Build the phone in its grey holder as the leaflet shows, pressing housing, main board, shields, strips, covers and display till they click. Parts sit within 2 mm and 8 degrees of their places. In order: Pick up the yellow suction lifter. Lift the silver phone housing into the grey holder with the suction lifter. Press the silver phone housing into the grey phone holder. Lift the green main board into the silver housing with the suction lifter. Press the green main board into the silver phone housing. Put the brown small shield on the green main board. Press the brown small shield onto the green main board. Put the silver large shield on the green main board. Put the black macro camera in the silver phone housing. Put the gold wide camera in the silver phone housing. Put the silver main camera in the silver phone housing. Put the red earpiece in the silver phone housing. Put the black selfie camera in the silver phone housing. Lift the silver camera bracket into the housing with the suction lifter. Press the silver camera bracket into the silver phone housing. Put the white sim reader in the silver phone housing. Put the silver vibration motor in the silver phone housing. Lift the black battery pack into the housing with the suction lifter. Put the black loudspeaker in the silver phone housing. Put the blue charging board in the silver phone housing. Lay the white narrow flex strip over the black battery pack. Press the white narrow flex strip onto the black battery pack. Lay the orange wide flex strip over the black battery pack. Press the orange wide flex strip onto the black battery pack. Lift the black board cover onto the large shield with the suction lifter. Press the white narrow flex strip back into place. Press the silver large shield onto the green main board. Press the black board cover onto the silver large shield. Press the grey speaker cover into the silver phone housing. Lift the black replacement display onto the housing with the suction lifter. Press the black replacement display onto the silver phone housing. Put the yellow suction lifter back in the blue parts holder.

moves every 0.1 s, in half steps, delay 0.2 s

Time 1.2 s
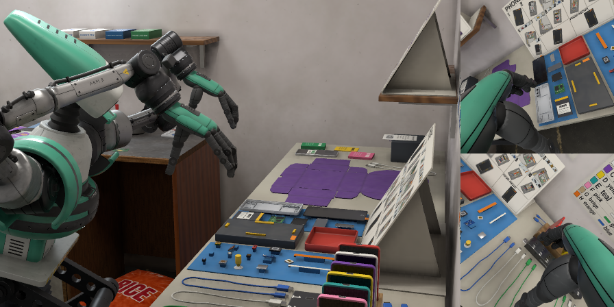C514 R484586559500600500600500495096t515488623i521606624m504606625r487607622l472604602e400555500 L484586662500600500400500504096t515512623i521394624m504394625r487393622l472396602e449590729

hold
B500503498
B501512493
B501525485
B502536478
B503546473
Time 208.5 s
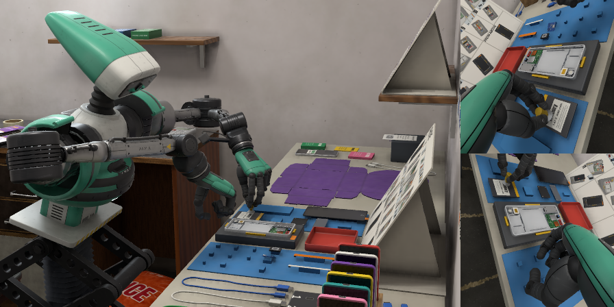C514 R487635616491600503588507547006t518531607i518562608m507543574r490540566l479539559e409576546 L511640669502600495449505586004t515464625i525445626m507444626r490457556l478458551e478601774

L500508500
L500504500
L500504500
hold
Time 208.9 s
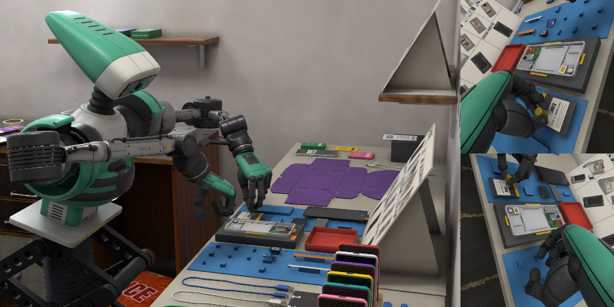C514 R487635616491600503588507547006t518531607i518562608m507543574r490540566l479539559e409576546 L511642669503600496448505585004t515464625i525445626m506444625r490457556l478458551e479601774

hold
R502498499t499494501i499506500 L500494500
Rt499490500i499511500 L500482500
Rt497485501i498516501 L500466500
Rt497484508i498517509 L499456498
R498498501t498484514i498517517 L502454480
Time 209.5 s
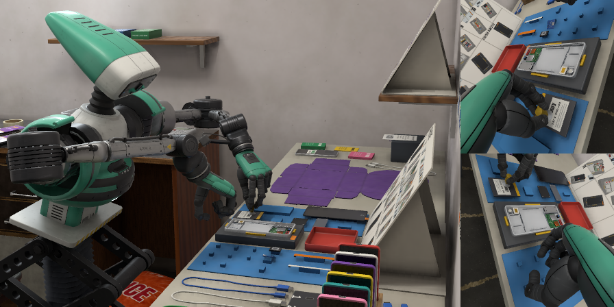C514 R488635616491600503588507547017t517524607i517570608m507543574r490540566l479539559e409576546 L511640669503600497448504585004t516464625i525445626m506445625r490457556l478458551e479600774

Rt501482515i499517515 L505460456
Rt502481509i500515507 L510476425e556494432
Rt502482503i501514500 L514492405e562496411
Rt500489499 L513500397e557500402
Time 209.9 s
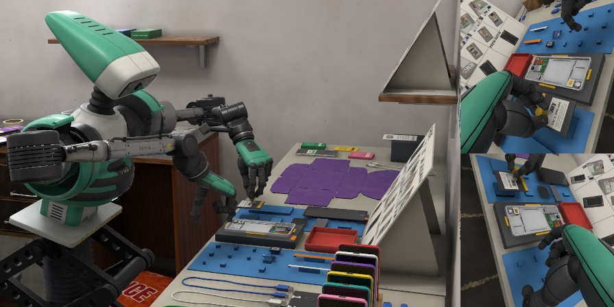C514 R488634616491600503588507547051t515502623i514594625m507543574r490540566l479539559e409576546 L512631663503600496448505585004t516464625i525445626m506445625r490457556l478458551e487599765

Rt499494499 L511504404
L505522437
L502536474
L500526494
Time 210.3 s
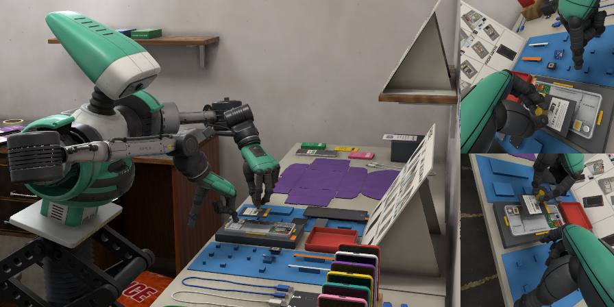C514 R488634616491600503588507547070t516488623i515605624m507543574r490540566l479539559e409576546 L515631644502600497448504585004t516464625i525445626m506445625r490457556l478458551e496599750

L500510500
hold
hold
R511508513 L500502500501502502500
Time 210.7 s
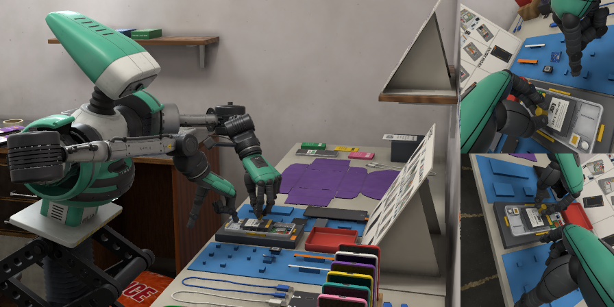C514 R488634616491600503588507547071t515488623i515605624m507543574r490540566l479539559e409576546 L515636640503600497448504585004t516464625i525445626m506445625r490457556l478458551e497602747

R523518526 L500506500501504502500t500488496i498506498m500506497
R527522533 L501508502501504502500
R527520533 L503508501501504502500
R524516530 L500506500
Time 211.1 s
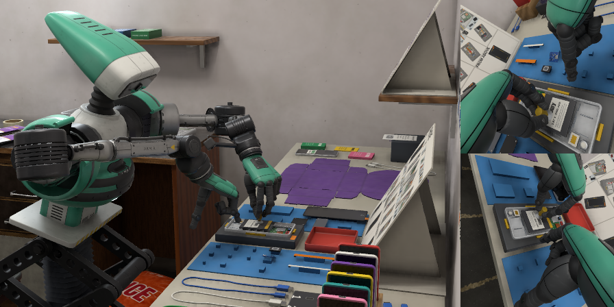C514 R491637620491600503588507547071t515488623i515605624m507543574r490540566l479539559e416574548 L515637640502600497450503586004t516464625i524445626m506445625r490457556l478458551e496602747

R522512524e535486516 L498504501t500491497i499505498m500505497
R521508520
R519506519 Lr500500501l501501501
R510504512 L500500500
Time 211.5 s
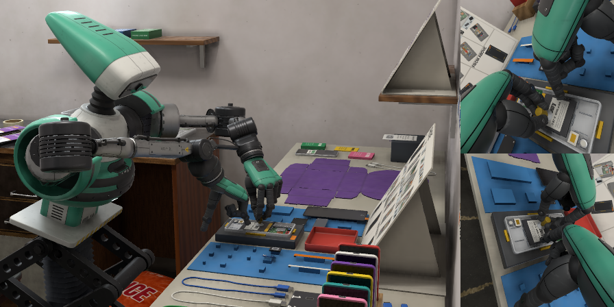C514 R495640625491600503588507547071t515488623i515605624m507543574r490540566l479539559e422572551 L515639640501600497451503587004t515464625i524445626m506444625r490457556l478458551e496603747

hold
hold
hold
hold
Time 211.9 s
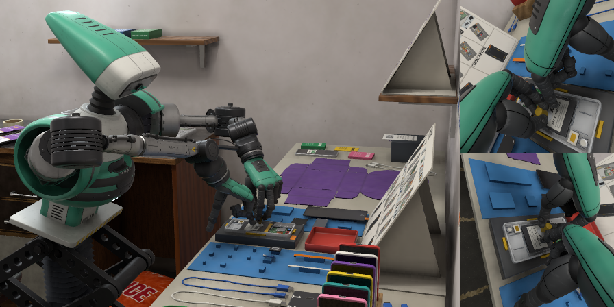C514 R498641628491600503588507547071t515488623i515605624m507543574r490540566l479539559e426571553 L515639641501600497451503587005t515464625i525445626m506444625r490457557l478459552e496603747

R499506503
R499512504
R501512502
R500510500
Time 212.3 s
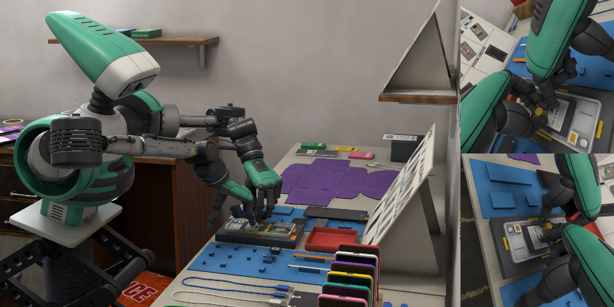C514 R498643628491600503588507547071t515488623i515605624m507543574r490540566l479539559e427571553 L515639641501600497451503587005t515464625i525445626m506444625r490457557l478459552e496603747

R498510501
R497512499
R499514498
R499516498
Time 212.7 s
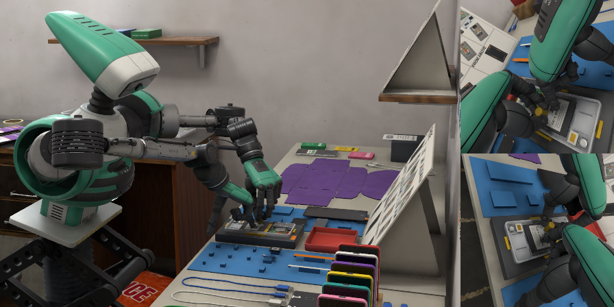C514 R498644628492600503588505547072t515488623i515606624m507543574r490540566l479539559e427572553 L515639641501600497451503587005t515464625i525445626m506444625r490457557l478459552e496603747

R497516499
R497516499 Lt500489497i498505498
Li498506498m500506497r500500499l500499499
Lm500505498
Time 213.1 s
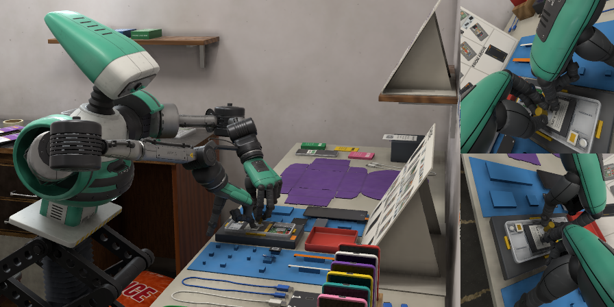C514 R498644628494600504588504547072t515488623i515606624m507543574r490540566l479539559e426572553 L515639641501600497451503587005t515464625i525445626m506444625r490457557l478459552e496603747

L500498500501502502500
L503498497506502504500t501487496i498507498m500507497
L504496494513500506500t501485495i497509497m500509496
L504496494515500508500t501483494
L504494492515500508500t501481493i497510496m499510495
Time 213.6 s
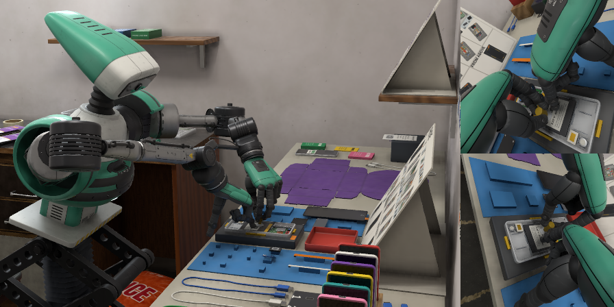C514 R498644628494600504588503547072t515488623i515606624m507543574r490540566l479539559e426573552 L515639640499600500451499587005t515464625i525445626m506444625r490457556l478458551e497602744

L506492492515500508500
L506492492513500508500
L504488494510500505500
L505484496507500502500
